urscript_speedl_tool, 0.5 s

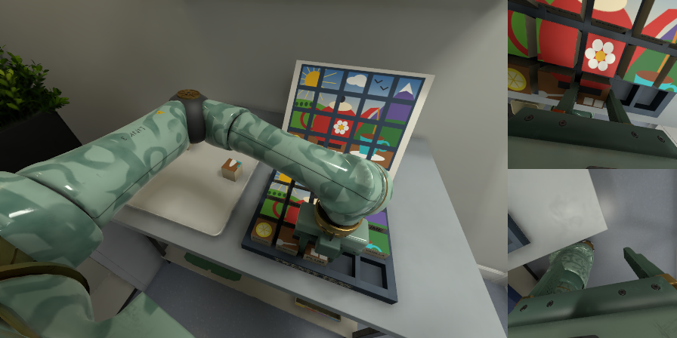R 366 372 -30, 0 100 0, 87 0 -50, 110. L 131 410 169, 0 100 -1, 94 0 -34, 48. Base. Head 30 45. Camera 451, 0 71 71, 100 0 0

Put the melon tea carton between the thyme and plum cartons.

speedl(in_tool([0.000, 0.000, 0.000, 0.00, 0.00, 0.00]), a=5) # right
rq_move(0) # right
speedl(in_tool([0.002, -0.004, -0.064, 0.00, 0.00, 0.00]), a=5) # left
rq_move(143) # left
set_base([0.000, 0.000, 0.000])
set_head([0.00, 0.00])
